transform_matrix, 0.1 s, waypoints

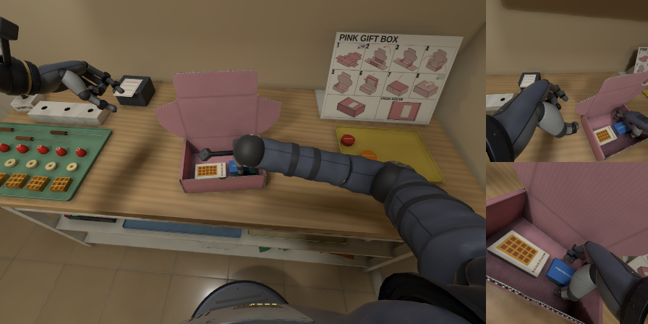R 517 -56 40, 0 0 -100, 100 -5 0, 62, tips 15 8 125, 24 85 126, 7 85 125, -10 41 62, -22 40 55. L 577 230 283, -4 -65 -76, -100 6 1, 33, tips 15 -14 125, 15 -79 125, 6 -44 75, -10 -40 66, -22 -39 59. Base. Head -8 54. Camera 123 -10 600, 58 -8 -81, -14 -99 0
right matrix: 0.055 0.999 -0.001 0.517 0.999 -0.055 0.002 -0.056 0.002 -0.002 -1.000 0.040; gripper: 0.062; thumb: 0.015 0.008 0.125; index: 0.024 0.085 0.126; middle: 0.007 0.085 0.125; ring: -0.010 0.041 0.062; little: -0.022 0.040 0.055
left matrix: -0.043 -0.998 -0.044 0.577 -0.761 0.062 -0.646 0.230 0.647 0.005 -0.762 0.283; gripper: 0.033; thumb: 0.015 -0.014 0.125; index: 0.015 -0.079 0.125; middle: 0.006 -0.044 0.075; ring: -0.010 -0.040 0.066; little: -0.022 -0.039 0.059
base: 0.000 0.000 0.000
head: -0.140 0.944

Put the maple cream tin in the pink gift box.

right matrix: 0.055 0.998 -0.008 0.517 0.998 -0.055 0.007 -0.056 0.006 -0.008 -1.000 0.040; gripper: 0.063; index: 0.024 0.086 0.126; ring: -0.010 0.040 0.063; little: -0.021 0.040 0.057
left matrix: -0.044 -0.998 -0.046 0.577 -0.764 0.063 -0.643 0.230 0.644 0.007 -0.765 0.283; thumb: 0.015 -0.013 0.124; middle: 0.006 -0.044 0.074; little: -0.022 -0.040 0.058
